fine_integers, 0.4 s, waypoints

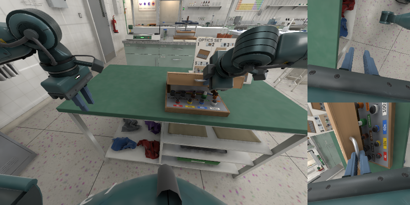R 502 -166 984, 70 0 -71, -71 0 -70, 8. L 352 258 954, 9 1 -100, -100 2 -9, 24. Base. Head 6 40. Camera 114 9 1182, 76 7 -64, 10 -100 0
50170,-16574,98355,-17676,17617,-7316,802,35218,25848,95362,-21495,21931,-806,2404,0,0,0,983,6997

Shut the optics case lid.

49118,-16720,95766,-17716,17631,-7402,708,35230,25796,95375,-21491,21929,-794,2404,8,-3,-1,990,6996
